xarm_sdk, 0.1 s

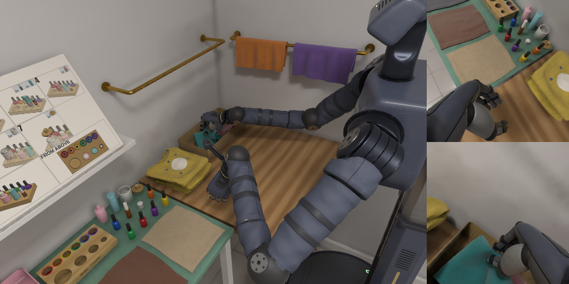R 754 -179 87, 45 -5 -89, 89 -9 45, 2, tips 22 33 125, 22 52 126, 3 47 126, -12 47 122, -28 49 109. L 495 157 132, 29 -67 -68, -31 -74 60, 32, tips 15 -23 124, 21 -70 125, 4 -70 125, -13 -70 122, -28 -73 109. Base. Camera 95 819 858, 43 -70 -58, -88 -47 -8
right.set_servo_cartesian([753.7, -178.5, 87.1, 153.1, 0.3, 84.3])
right.set_gripper_position(18)
right.move_thumb(22.4, 32.5, 124.6)
right.move_index(21.6, 51.8, 126.1)
right.move_middle(3.3, 47.4, 125.8)
right.move_ring(-12.4, 47.3, 122.0)
right.move_little(-27.8, 49.2, 109.4)
left.set_servo_cartesian([495.3, 157.3, 131.6, 138.8, -25.0, -2.4])
left.set_gripper_position(286)
left.move_thumb(15.2, -23.0, 124.3)
left.move_index(20.6, -70.4, 125.1)
left.move_middle(4.2, -70.2, 125.2)
left.move_ring(-12.7, -70.4, 122.0)
left.move_little(-27.6, -73.1, 109.0)
base.move(0.0, 0.0, 0.0)

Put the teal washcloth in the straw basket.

right.set_servo_cartesian([760.6, -179.0, 83.8, 154.1, 0.0, 84.3])
right.set_gripper_position(4)
right.move_thumb(21.4, 75.3, 101.6)
right.move_index(18.0, 25.2, 111.9)
right.move_middle(5.5, 35.1, 118.4)
right.move_ring(-12.3, 48.1, 121.2)
right.move_little(-27.7, 49.2, 109.4)
left.set_servo_cartesian([495.4, 157.3, 131.5, 138.8, -25.0, -2.4])
left.move_thumb(15.1, -22.6, 124.3)
left.move_index(20.7, -70.5, 124.8)
left.move_middle(4.2, -70.1, 125.2)
left.move_little(-27.5, -73.1, 109.0)
